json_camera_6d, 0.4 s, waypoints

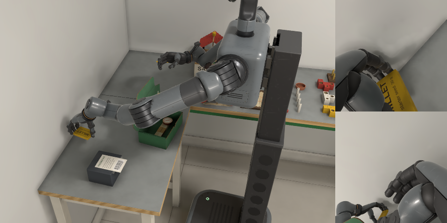R -9 -236 1800, -42 61 -67, -90 -34 26, 34, tips 17 21 124, 26 72 125, 6 72 124, -15 73 121. L -387 94 1671, 0 79 61, 89 28 -36, 79, tips 16 -1 123, 28 -96 125, 6 -97 124, -17 -96 121. Base. Camera 1152, -1 -80 -61
{"right": {"position": [-0.009, -0.236, 1.800], "rotation": [0.070, -0.716, -0.694, -0.904, -0.340, 0.260], "gripper": 0.034, "thumb": [0.017, 0.021, 0.124], "index": [0.026, 0.072, 0.125], "middle": [0.006, 0.072, 0.124], "ring": [-0.015, 0.073, 0.121]}, "left": {"position": [-0.387, 0.094, 1.671], "rotation": [0.457, -0.545, 0.703, 0.889, 0.277, -0.364], "gripper": 0.079, "thumb": [0.016, -0.001, 0.123], "index": [0.028, -0.096, 0.125], "middle": [0.006, -0.097, 0.124], "ring": [-0.017, -0.096, 0.121]}, "base": [0.000, 0.000, 0.000]}

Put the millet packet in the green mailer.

{"right": {"position": [-0.009, -0.236, 1.800], "rotation": [0.070, -0.716, -0.694, -0.904, -0.340, 0.260], "gripper": 0.034, "thumb": [0.017, 0.021, 0.124], "index": [0.026, 0.072, 0.125], "middle": [0.006, 0.072, 0.124], "ring": [-0.015, 0.073, 0.121]}, "left": {"position": [-0.388, 0.065, 1.649], "rotation": [0.457, -0.545, 0.703, 0.889, 0.279, -0.362], "gripper": 0.064, "thumb": [0.017, -0.017, 0.124], "index": [0.027, -0.088, 0.125], "middle": [0.006, -0.093, 0.124], "ring": [-0.017, -0.094, 0.121]}, "base": [0.000, 0.000, 0.000]}
